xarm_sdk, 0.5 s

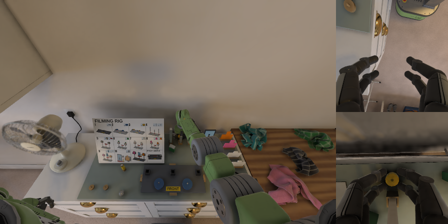R 674 -89 27, 14 0 -99, 0 -100 0, 20, tips 18 -18 147, 18 18 147, -18 19 147, -18 -19 146. L 196 550 103, 0 -1 -100, -99 -16 0, 59, tips 18 38 146, 18 -37 147, -18 -37 147, -18 37 147. Base. Camera 116 2 824, 72 0 -70, 0 -100 0
right.set_servo_cartesian([674.4, -89.1, 26.7, 179.9, -7.9, -0.1])
right.set_gripper_position(137)
right.move_thumb(18.4, -17.9, 146.6)
right.move_index(18.4, 18.4, 146.6)
right.move_middle(-18.4, 19.0, 146.6)
right.move_ring(-18.4, -19.4, 146.4)
left.set_servo_cartesian([195.7, 549.7, 103.2, 179.9, -0.3, -80.6])
left.set_gripper_position(395)
left.move_thumb(17.9, 37.7, 146.4)
left.move_index(18.4, -36.8, 146.6)
left.move_middle(-18.4, -37.4, 146.6)
left.move_ring(-18.4, 37.5, 146.8)
base.move(0.0, 0.0, 0.0)

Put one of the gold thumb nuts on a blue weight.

right.set_servo_cartesian([673.8, -89.3, 25.2, 179.9, -8.1, -0.1])
right.set_gripper_position(24)
right.move_thumb(18.4, -9.9, 146.6)
right.move_index(18.4, 9.1, 146.7)
right.move_middle(-18.4, 11.6, 146.1)
right.move_ring(-18.4, -10.1, 146.5)
left.set_servo_cartesian([195.6, 549.7, 103.4, 179.9, -0.3, -80.6])
left.set_gripper_position(394)
left.move_thumb(17.9, 37.6, 146.4)
left.move_index(18.4, -37.2, 146.7)
left.move_middle(-18.4, -37.5, 146.6)
left.move_ring(-18.4, 37.7, 146.6)
base.move(0.1, 0.0, 0.0)
